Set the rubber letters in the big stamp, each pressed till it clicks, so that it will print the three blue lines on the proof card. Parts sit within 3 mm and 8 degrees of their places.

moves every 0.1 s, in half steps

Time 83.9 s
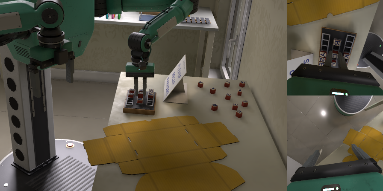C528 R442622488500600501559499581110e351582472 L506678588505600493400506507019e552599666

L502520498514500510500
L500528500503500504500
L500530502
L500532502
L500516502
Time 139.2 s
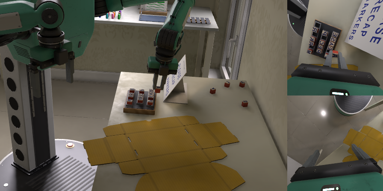C528 R441622488500600501559499581110e351582472 L519668586491599514599508507019e550581662

L410514551501530508500
L436516538499520506500
L458518526501512504500
L479512516501506504500
hold
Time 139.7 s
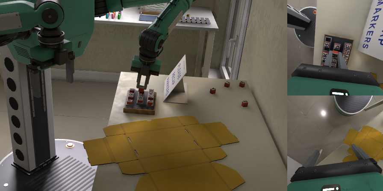C528 R442622488500600501559499581110e351582472 L506672593489598516599512493019e550584663

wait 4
L500500502
hold
hold
L500498502
hold
L500500502
L501514504e501504494
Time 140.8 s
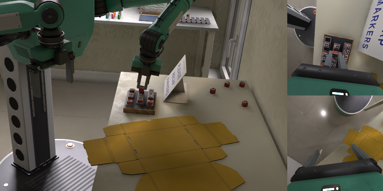C528 R442622488500600501559499581110e351582472 L507672593489598515599512493019e550584663

L501526506502500500500e502508489
L501524504
L498514502
L500506500
L502502500498500498500
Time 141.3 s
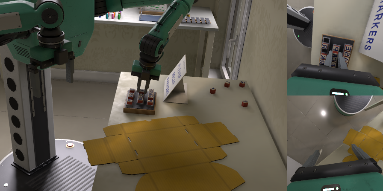C528 R441622488500600501559499581110e351581472 L507677594489598517599512493019e551586661

L504504499493500495500
L504506499486500490500
L502512502479500486500
L499512506476500482500
L497520507484500489500
